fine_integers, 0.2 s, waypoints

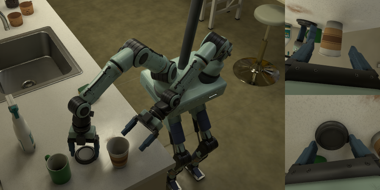R 139 -674 26, 14 -10 -98, 55 84 0, 87. L 223 -499 82, 19 -90 -39, 98 21 0, 94. Camera 935 -874 1088, -62 37 -69, 51 86 -1
13925,-67448,2594,8494,28514,-812,8658,22274,-49934,8220,13076,16145,-8703,9355

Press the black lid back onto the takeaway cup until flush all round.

13926,-67449,2508,8683,28407,-814,7058,22308,-49998,8231,13061,16137,-8712,9355
